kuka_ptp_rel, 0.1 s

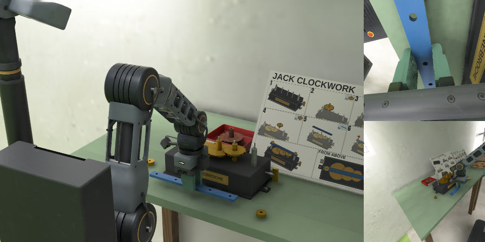R joints -3 6 125 0 48 -83, 406 16 45, 1 0 -100, 100 -7 1, 24. Torso joints 378. Base. Camera -885 -710 893, 79 46 -41, 49 -87 -3

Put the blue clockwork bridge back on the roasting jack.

PTP_REL {A1 0.20, A2 0.17, A3 -4.24, A4 -0.01, A5 4.07, A6 -0.19}
GRIP(0.3)
